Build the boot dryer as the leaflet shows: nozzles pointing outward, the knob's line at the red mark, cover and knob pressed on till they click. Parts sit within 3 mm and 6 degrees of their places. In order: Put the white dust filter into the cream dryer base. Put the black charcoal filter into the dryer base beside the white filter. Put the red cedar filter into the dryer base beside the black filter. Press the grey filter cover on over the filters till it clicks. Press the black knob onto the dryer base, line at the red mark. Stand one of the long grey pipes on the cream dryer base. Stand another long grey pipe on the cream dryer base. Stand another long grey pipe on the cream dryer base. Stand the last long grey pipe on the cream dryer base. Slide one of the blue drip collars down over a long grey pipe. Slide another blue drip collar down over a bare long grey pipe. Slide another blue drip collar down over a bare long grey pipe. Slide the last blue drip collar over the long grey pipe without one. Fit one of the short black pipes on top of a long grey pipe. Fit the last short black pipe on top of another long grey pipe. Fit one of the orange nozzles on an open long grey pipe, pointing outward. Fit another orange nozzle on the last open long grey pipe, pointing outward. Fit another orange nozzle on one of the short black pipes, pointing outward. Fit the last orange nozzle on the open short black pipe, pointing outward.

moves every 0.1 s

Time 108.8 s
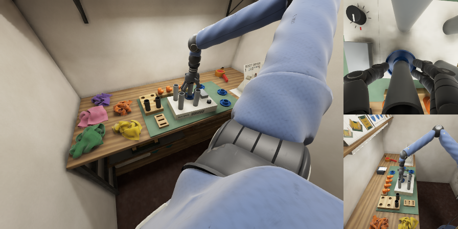C545 R538633442500600500405500468058t500459676i515540678m485540678e609495375 E454544

hold
hold
R500486499
R500472499
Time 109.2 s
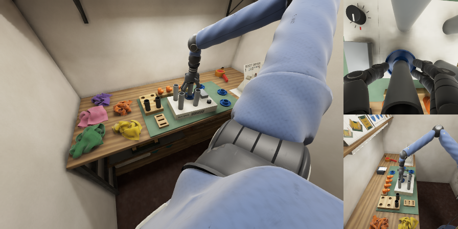C545 R538632442500600499405500468058t500459676i515540678m485540678e609494374 E454544

R500458498
R500451498e496475486
R500447499
R502448499
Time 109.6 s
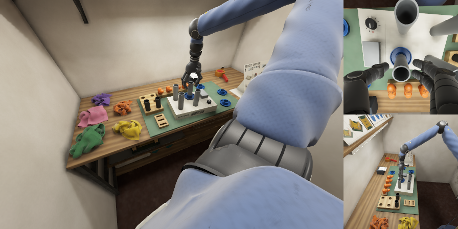C545 R537613443500600500405500468058t500459676i515540678m485540678e608483368 E454544

R514456498
R528467497
R541487496
R548503496
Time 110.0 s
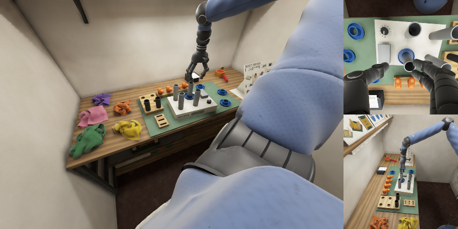C545 R546599442499600500405499468058t500459676i515540678m485540678e614478359 E454544

R549515496e520508489
R548519497
R547520496
R547521495
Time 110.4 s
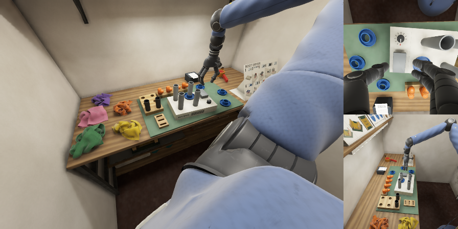C545 R566606441499600499405499468058t500459676i515540678m485540678e623481352 E454544

R547522496
R547523496
R546523496
R546523496
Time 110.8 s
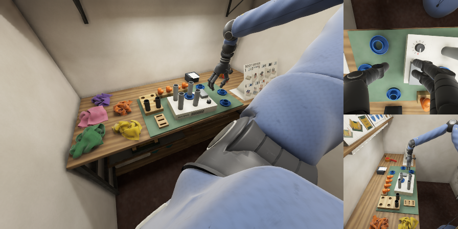C545 R588618440499600499405499468058t500459676i515540678m485540678e630484348 E454544

R545524496
R544526496e507509499
R541530496
R536532497501500499500
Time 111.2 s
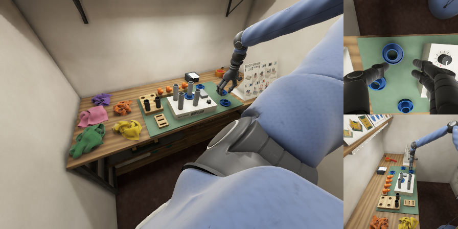C545 R607630439499600499405499468058t500459676i515540678m485540678e634487346 E454544

R524531498
R512526498
R504515498
hold
